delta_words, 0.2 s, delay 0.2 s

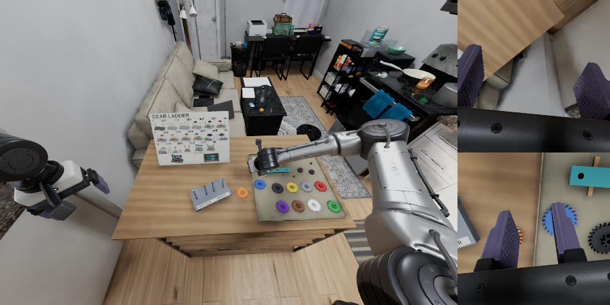R 128 617 422, -12 90 41, 96 0 28, 36. L -378 375 161, 0 100 0, -77 0 -64, 94. Base. Head -40 50. Camera 751, 0 77 64, 100 0 0

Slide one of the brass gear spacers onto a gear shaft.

R right 97 down 14 away 31 tipaway 5 cw 5 tipleft 1 L right 0 E500500
